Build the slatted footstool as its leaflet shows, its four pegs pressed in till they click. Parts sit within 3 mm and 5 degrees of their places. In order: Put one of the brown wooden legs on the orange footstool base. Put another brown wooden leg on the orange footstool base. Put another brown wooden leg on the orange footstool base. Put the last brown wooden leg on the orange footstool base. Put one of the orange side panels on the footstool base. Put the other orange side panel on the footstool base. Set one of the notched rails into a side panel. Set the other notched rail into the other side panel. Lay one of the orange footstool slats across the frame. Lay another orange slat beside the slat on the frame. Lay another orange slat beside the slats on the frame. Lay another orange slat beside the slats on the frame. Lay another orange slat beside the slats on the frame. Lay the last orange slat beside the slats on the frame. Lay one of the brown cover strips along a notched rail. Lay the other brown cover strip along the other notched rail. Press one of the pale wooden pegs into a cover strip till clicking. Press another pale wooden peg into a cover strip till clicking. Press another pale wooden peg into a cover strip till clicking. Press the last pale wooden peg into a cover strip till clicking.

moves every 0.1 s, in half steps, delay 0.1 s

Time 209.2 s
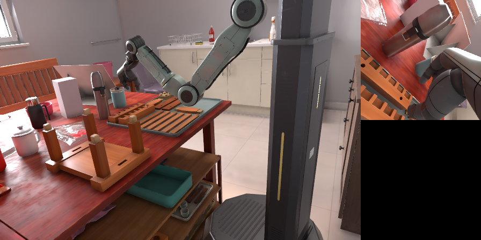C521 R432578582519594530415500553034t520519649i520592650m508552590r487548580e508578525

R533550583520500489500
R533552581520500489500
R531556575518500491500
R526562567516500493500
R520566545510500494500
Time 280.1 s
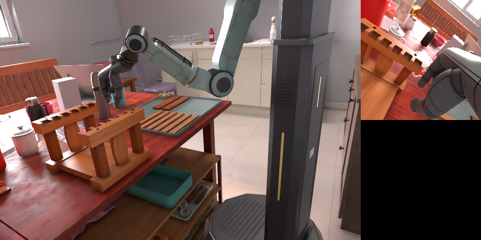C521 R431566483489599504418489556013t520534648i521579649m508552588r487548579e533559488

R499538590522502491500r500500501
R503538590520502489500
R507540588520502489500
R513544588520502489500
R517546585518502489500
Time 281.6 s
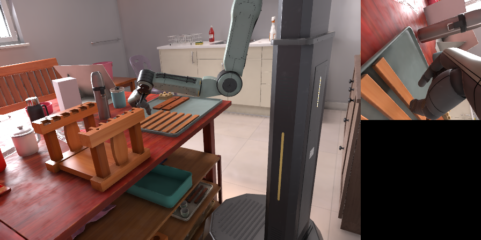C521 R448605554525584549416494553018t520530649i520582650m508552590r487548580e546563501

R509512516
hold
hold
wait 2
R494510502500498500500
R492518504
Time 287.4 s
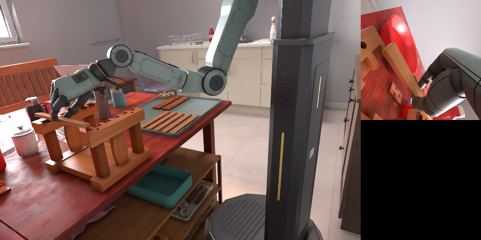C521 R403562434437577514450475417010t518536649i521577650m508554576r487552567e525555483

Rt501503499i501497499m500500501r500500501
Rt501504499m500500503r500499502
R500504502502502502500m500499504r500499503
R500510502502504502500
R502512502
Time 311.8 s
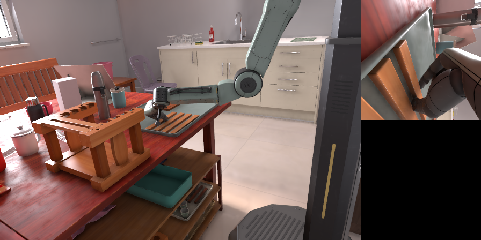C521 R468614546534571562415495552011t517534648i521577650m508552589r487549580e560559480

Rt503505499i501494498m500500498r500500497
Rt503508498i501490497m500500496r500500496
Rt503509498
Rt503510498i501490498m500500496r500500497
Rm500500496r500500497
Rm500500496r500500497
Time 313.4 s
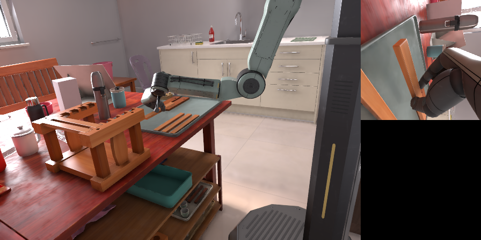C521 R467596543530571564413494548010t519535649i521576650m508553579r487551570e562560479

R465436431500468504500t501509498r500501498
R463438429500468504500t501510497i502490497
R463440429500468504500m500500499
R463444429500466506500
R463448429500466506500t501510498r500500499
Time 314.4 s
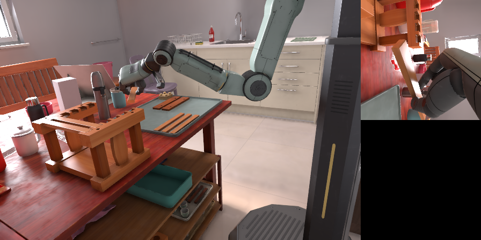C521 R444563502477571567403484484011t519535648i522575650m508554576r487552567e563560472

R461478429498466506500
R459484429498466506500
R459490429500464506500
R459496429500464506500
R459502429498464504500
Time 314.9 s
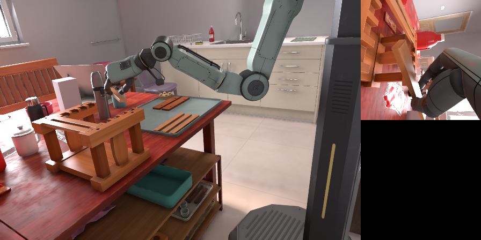C521 R432558481453569555414480453011t519535648i522575650m508554576r487552567e560559471

R459504431498464504500
R459510431498464506500
R459516431498464506500
R459516431498464506500
R462516435498466506500
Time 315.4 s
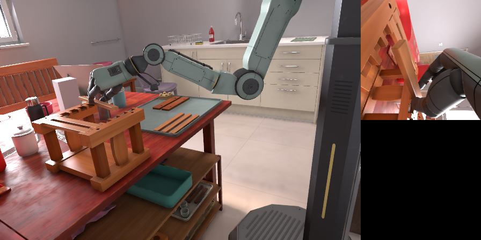C521 R421560463436567538433477429011t519535648i522575650m508554576r487552567e555558470

R470514451498474504500
R481510469498482502500
R491506484
Rt501509498i501493498
R500500500498498500500t500508498m500500499
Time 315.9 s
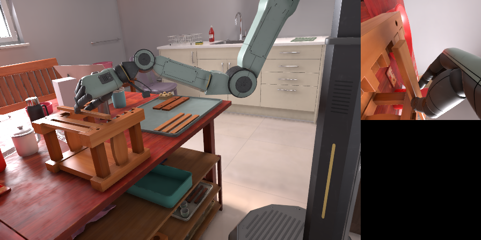C521 R414562450427565524450474417011t519535648i522575650m508554576r487552567e550555470

Rt500505499i500497499m500500501r500499501
Rm500500502r500499502
Rm500499503r500499503
R496504502502502500500m500499503r500499503
R494508502504504500500
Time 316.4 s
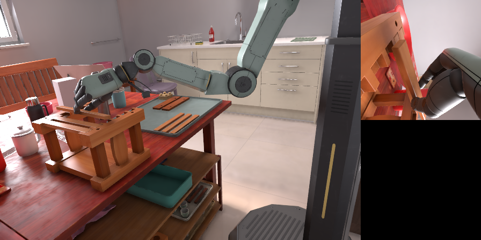C521 R414562450427565523451474417011t518535648i521576650m508553578r487551569e550555470

R496510502504504500500
R500510500
R504506498
R506504498
R506504498498500496500
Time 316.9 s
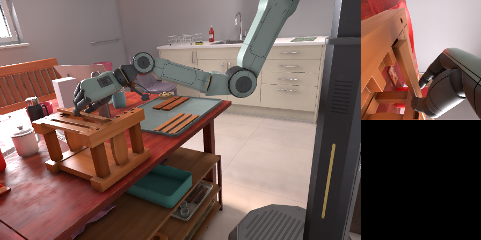C521 R413565450428564526449476418011t518535648i521576650m508553580r487550571e550555470

R502504498
R498502500496500496500
R500504502496500494500
R502502506
R502502506
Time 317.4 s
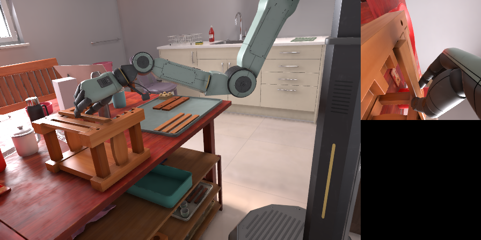C521 R414566450430568524448476418011t518535648i521576650m508553580r487550571e549555470

R502500506502500498500
R502500504504500498500
R500500500508500496500
R498502498512500494500
R498504498510500494500
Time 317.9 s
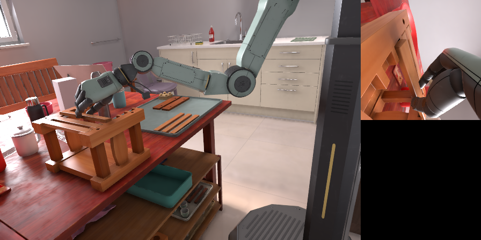C521 R414567451432569526447480417010t518535648i521577650m508553580r487550571e549555470

R498504498508500496500
hold
hold
Rt500503499m500500501
Rt500501500i500499500
Rt500499500i500501500m500500499
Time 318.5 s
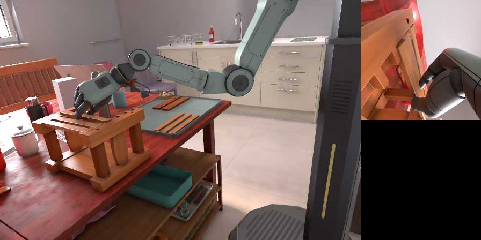C521 R414567451434569530447486416010t518535648i521576650m508553580r487550571e547554469

R500500500m500500499
Rt500499500i500501500
Rt500499500i500502500
Rt500498500i499503500
Ri499504500
hold
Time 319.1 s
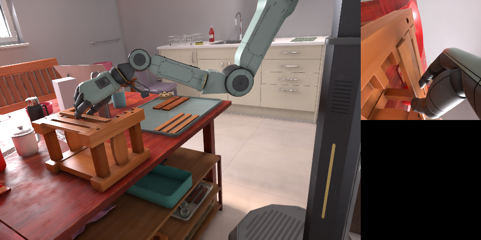C521 R414567451434569530447486416013t518533648i521577650m508553579r487550571e547554469

Ri500504501
hold
Ri500504501
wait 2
Ri499505501
hold
R500498500
hold
R498498498i500504500
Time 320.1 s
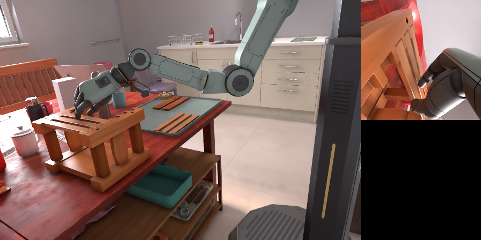C521 R414567451434569530447486416016t518532648i520582650m508553579r487550571e547554469

Ri500499499m500500503r500499502
Rm500500505r500499504
Rt501499500i500498500m500500507r500499506
Rm500500503r500499505
R500498502m500500503r500500504
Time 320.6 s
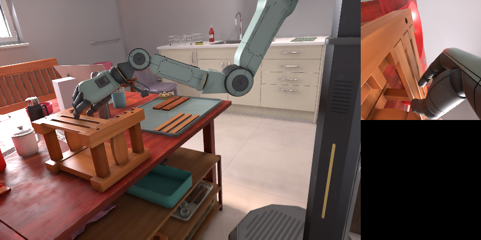C521 R414567451434569530447486416017t519532648i520582650m508552585r487549576e546553469

R500490502m500500503
R500476500t501499500i500501500
R500452500m499500502r500500501
R504436502t500499500
R515450517498510498500m500500501
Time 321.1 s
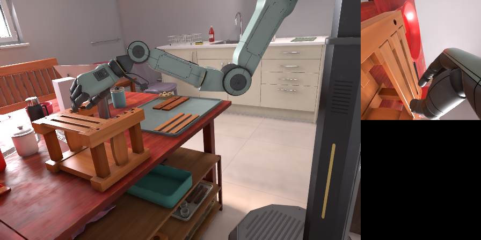C521 R414559451434569530447486416018t520530648i520583650m508552589r487549579e545553469

R527478537498520498500
R538512555498528498500
R546534564496534496500
R551546568496536496500
R549546568496536498500
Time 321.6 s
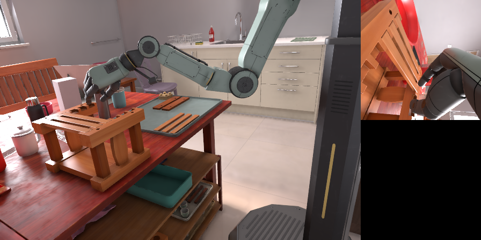C521 R424559465445572542429485432018t519530648i520583650m508552589r487549580e551556470

R549546568498536498500
R551546570498536496500
R551546570498538496500
R549546570498538496500
R549546570496536496500
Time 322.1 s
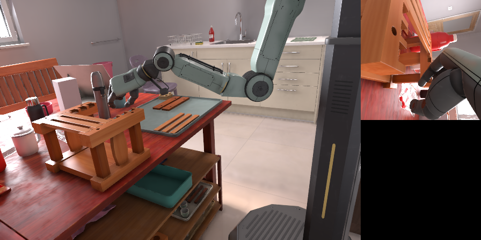C521 R439572485464575555409485461018t519530648i520583650m508552589r487549580e565561472

R549546570496536496500
R549546570498536496500
R549546570498536496500
R549546570498536496500
R549546572498538496500
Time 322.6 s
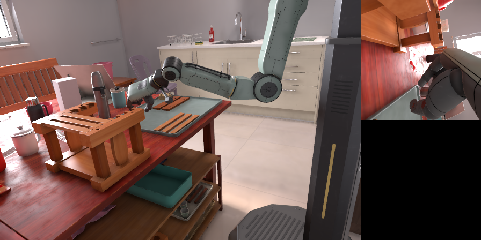C521 R453585505487578561401487494018t519530648i520583650m508552589r487549580e573563473

R549546572496538496500
R549546572496536496500
R549546572498536496500
R549546572498536496500
R549546570496534496500
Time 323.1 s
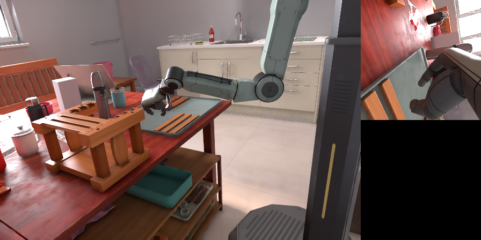C521 R468598525511581558405491530018t519530648i520583650m508552589r487549580e576563475

R547542568496534496500
R536532553498526496500
R521522535500516498500
R509510516500508498500
R502502504
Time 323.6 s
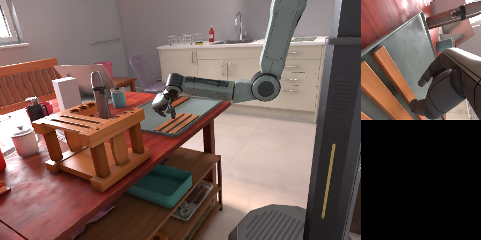C521 R479607540526582551415495552018t519530648i520583650m508552589r487549580e575563477

hold
hold
R498510502
R496520504
R498518504
R498514502500502502500
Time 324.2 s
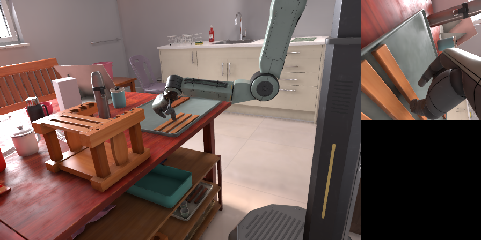C521 R478609540527582551415495552018t519530648i520583650m508552589r487549580e574563477

R498512502
R496510502
R496510502
R498510500t500501500i500498500
R504506498t500504500i500495500
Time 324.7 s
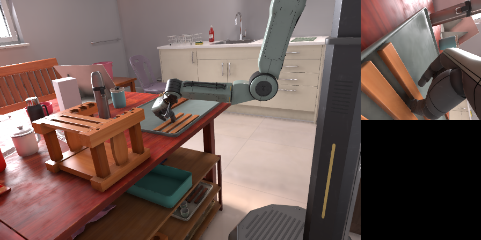C521 R477613541526582551415494553019t519530648i520583650m508552589r487549580e573563478

R508504498t502504500i500494500
R506504498t502504501i500494500
Rt502503501
Rt502500500
Rt502503499i501495499m500500499r500500499
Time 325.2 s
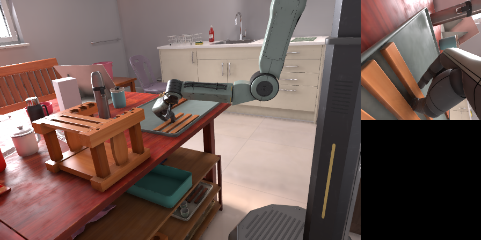C521 R478613540526582551415494553012t518534649i520577651m508552589r487549580e574563478

Rt502506498i501491497m500500497r500500497
Rt503510498i502490497m500500496r500500496
Rm500500496
Rm500500496r500500497
Rt503510498m500500496r500500497
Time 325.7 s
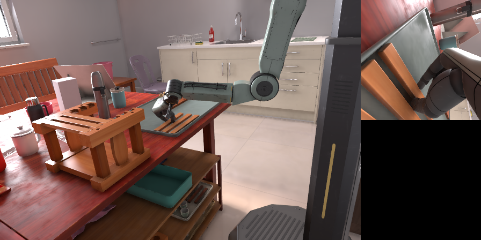C521 R478613540526582551415494553010t518534648i521574650m508552585r487549576e574563477

Rm500500496r500500497
R502502502m500500496r500501497
R502494502m500500496r500501497
R502484500500498500500
R496464494500496500500t501507499i500495499m500501497r500501497
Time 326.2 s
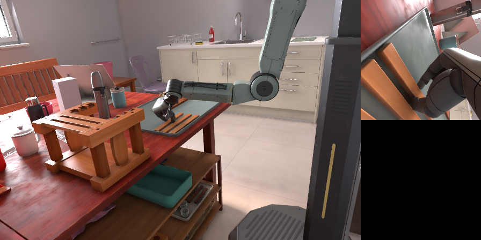C521 R478613540526582551415495553010t519534648i522574650m508552579r487550571e574563478

R489448484500492502500t501505499i500497499m500501499
R479436467500482502500i500496499m500501501r500501500
R468428449500474504500t501506499i501494499
R462424443500470504500t501507498i501493498
R462424443500470504500t500508498i501492498m500500499r500500499
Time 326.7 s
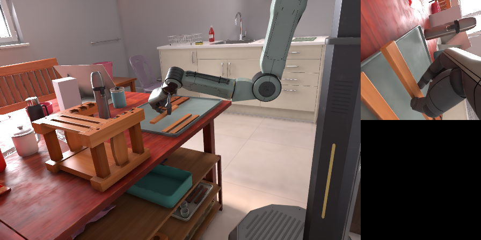C521 R473598533517582554409493541011t519534649i521575650m508554578r487551569e576563476

R460426443500470504500t500509498i501491498
R460428443500468504500t500510497i501491497m500500498r500501498
R460432441498468506500
R460434441498466506500
R458436440500466504500t501510498
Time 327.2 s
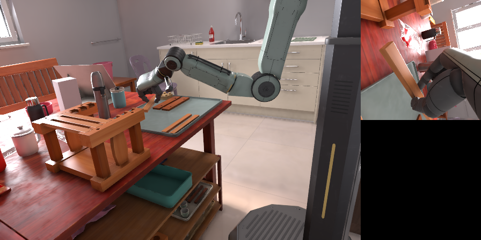C521 R462577517497582556401488512010t519535648i521575650m509554576r487552568e573563475

R458440440498466504500
R456446440498466506500
R456452440498466506500
R458458440498464506500
R458464442498464506500
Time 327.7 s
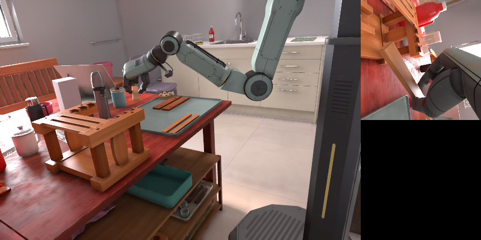C521 R449561499475582552404484479010t519535648i521575650m509554576r487552567e565561475

R458470442498466506500
R456476442498466506500
R456482440498464504500
R456486442498464504500
R456490442498464506500
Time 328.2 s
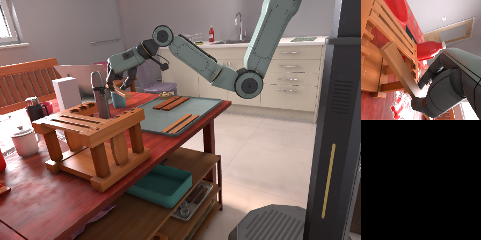C521 R435553480454580538419479445010t519535648i521575650m509554576r487552567e555557475

R456494442498466506500
R456498442498466506500
R456504444498466506500
R460516451498468506500
R469530461498474504500
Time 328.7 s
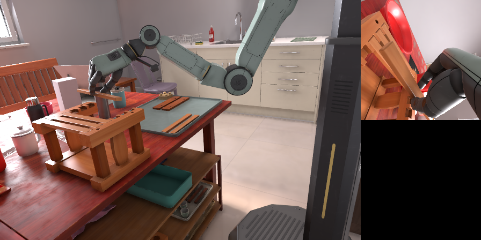C521 R423552464441578522439475424010t519535648i521575650m509554576r487552567e547554475

R483546479498486502500
R496550494
R502534502
R502512502500500500500t500508498i501492499
Rt500505499i501496500
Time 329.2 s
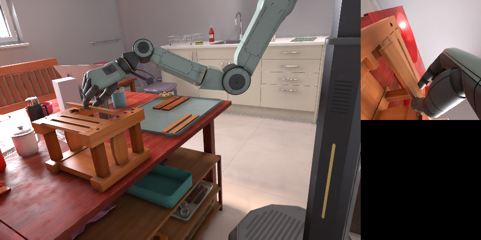C521 R419562459437576514450474418010t519535648i521575650m509554576r487552567e547554475

Rt500504499m500500502r500499502
Rm500500503r500499503
R498504502m500500504r500499503
R496508502502502498500r500499502
R498510502
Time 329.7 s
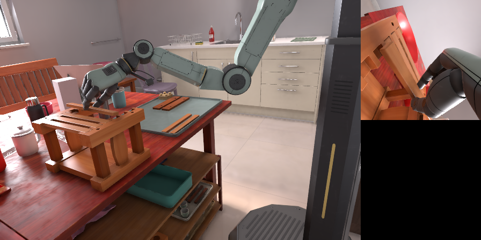C521 R419562459437576514450474418011t518534648i521576651m509553579r487551570e547554475

R500508500502502500500
R504506498
R506504496
R504502498498500498500
R502502500496500496500
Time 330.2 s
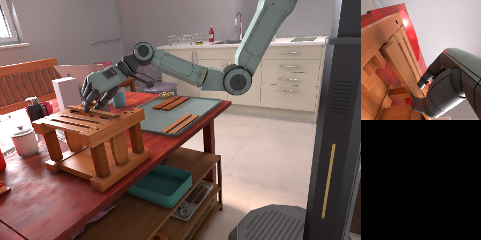C521 R419565459438577516448476418011t518534648i521575651m509553580r487550571e548554474

R500504500496500494500
R500506502496500494500
R500504504
R502502506
R502500506502500498500
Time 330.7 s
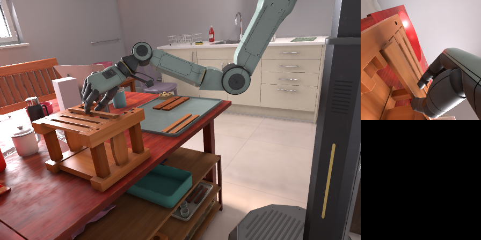C521 R419566459441580514447475419011t518534648i521576651m509553580r487550571e546554475

R502500504506500498500
R500502502510500496500
R500504500512500494500
R498504498510500494500i501493498
R498504498506500496500t501505499i501492497m500500499r500500499
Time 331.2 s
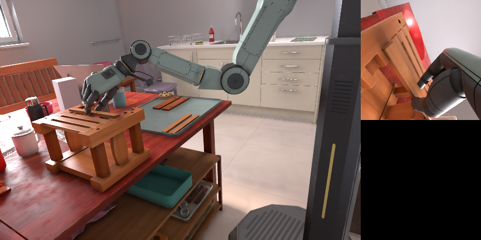C521 R419566459443580519447482417010t518536648i521577651m509554580r487550571e545553474

R498502500504500498500t501506499i501491497m500500498r500501498
R500500500t501505499i500493498m500500497
Rt500503499i500495499m500500499
Rm500500501r500500501
Rt501502499i501496499
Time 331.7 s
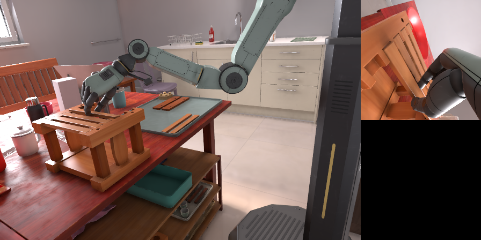C521 R419567459445581521446486417011t518535648i521576650m509554578r487551569e544552474

Rt500501500i500498500m499500500r500500501
Rt500500501i500500499m500500499r500500499
Ri500501500
Rt500499500
Ri500501500
Rt500497499i499503500
R500498502i499504500
Rt500499500
